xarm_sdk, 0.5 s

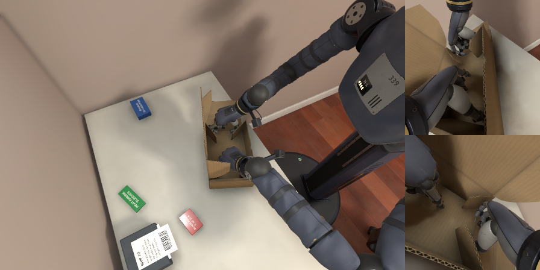R 498 -85 11, 1 7 -100, 100 -4 0, 30, tips 16 16 107, 16 79 108, 6 43 74, -10 40 66, -22 39 59. L 485 62 13, 2 1 -100, -39 92 0, 72, tips 15 13 122, 15 -106 124, 6 -43 74, -10 -40 66, -21 -39 60. Base. Camera 623 381 776, -4 -52 -85, -100 9 0
right.set_servo_cartesian([498.3, -85.2, 10.5, 179.8, -4.0, 87.5])
right.set_gripper_position(265)
right.move_thumb(16.2, 16.2, 106.8)
right.move_index(15.8, 78.7, 107.7)
right.move_middle(6.1, 43.5, 74.4)
right.move_ring(-9.6, 40.3, 66.5)
right.move_little(-21.5, 39.0, 59.4)
left.set_servo_cartesian([484.8, 61.7, 12.5, -180.0, 1.4, -156.7])
left.set_gripper_position(642)
left.move_thumb(15.1, 13.1, 121.9)
left.move_index(15.3, -105.5, 123.6)
left.move_middle(6.2, -43.2, 74.4)
left.move_ring(-9.7, -40.2, 66.2)
left.move_little(-21.5, -39.2, 59.7)
base.move(0.0, 0.0, 0.0)

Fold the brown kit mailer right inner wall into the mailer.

right.set_servo_cartesian([490.5, -184.8, 21.1, 184.7, -1.5, 77.0])
right.set_gripper_position(263)
right.move_thumb(16.1, 15.8, 106.7)
right.move_index(15.7, 77.9, 107.7)
right.move_middle(6.0, 43.7, 73.9)
right.move_ring(-9.6, 40.3, 66.6)
right.move_little(-21.4, 39.1, 59.3)
left.set_servo_cartesian([482.7, 65.2, -1.6, -181.6, 1.0, -156.9])
left.set_gripper_position(512)
left.move_thumb(14.6, 8.1, 122.9)
left.move_index(18.2, -91.7, 127.5)
left.move_ring(-9.8, -40.2, 66.3)
left.move_little(-21.3, -39.2, 59.8)
base.move(-0.1, 0.0, 0.0)
